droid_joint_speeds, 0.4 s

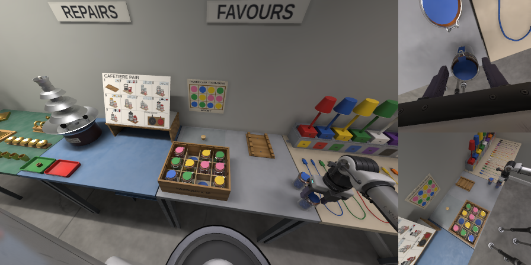R joints 94 92 -96 101 -88 84 7, 610 -352 845, -1 0 -100, 0 -100 0, 64. Torso joints 616. Base. Camera 249 26 1414, 70 23 -67, 31 -95 0

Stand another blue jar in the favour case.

[-0.01, -0.01, -0.02, -0.01, -0.01, -0.01, 0.00, 0.65, 0.000, 0.000, 0.000, 0.000]
